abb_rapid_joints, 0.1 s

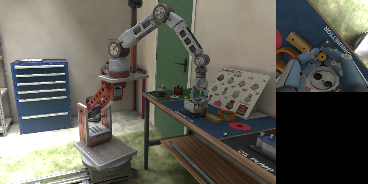R joints -17 52 90 0 38 169, 814 178 105, 0 0 -100, -89 -46 0, 9, tips 18 -15 146, 18 10 145, -18 13 146, -18 -10 145. Torso joints 520. Base. Camera 1515 -885 473, -75 62 -25, 64 77 1
MoveAbsJ [-16.7,52.2,89.8,0.1,38.0,168.9], vmax, fine, tool0;
g_MoveTo 8.8;
Set_thumb [18.4,-14.5,146.3];
Set_index [18.4,10.2,145.0];
Set_middle [-18.4,13.4,146.2];
Set_ring [-18.4,-10.1,144.8];
Set_torso [520.1];
Set_base [0.0,0.0,0.0];

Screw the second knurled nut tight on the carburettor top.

MoveAbsJ [-16.7,52.3,89.8,0.0,37.9,168.8], vmax, fine, tool0;
g_MoveTo 18.1;
Set_thumb [18.0,-16.4,146.4];
Set_index [18.4,17.3,146.6];
Set_middle [-18.4,16.0,146.2];
Set_ring [-18.4,-17.7,146.9];
Set_base [-0.1,-0.2,0.0];
